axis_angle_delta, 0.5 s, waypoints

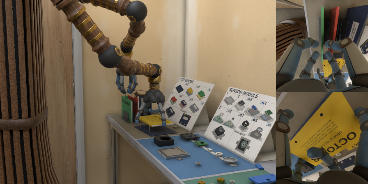R 577 182 61, 0 0 -100, 92 39 0, 65, tips 0 -110 179, 116 1 175, 0 -25 114, -115 0 175. L 419 427 193, 0 0 -100, 47 88 0, 32, tips 0 25 179, 26 0 179, 0 -26 179, -26 0 178. Base. Camera 419 -1686 525, 3 99 -16, 100 -3 0

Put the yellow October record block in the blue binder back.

right position: -0.1 -0.1 -0.3; rotation: -0.11 -0.68 0.72 0.7; gripper: 6.5; thumb: 0.0 0.0 0.0; index: -1.5 0.0 0.5; middle: 0.0 0.0 0.0; ring: 1.4 0.0 0.5
left position: 0.0 0.0 0.0; gripper: 3.2; index: 0.0 0.0 0.0; middle: 0.1 0.0 0.0; ring: 0.0 0.0 0.0
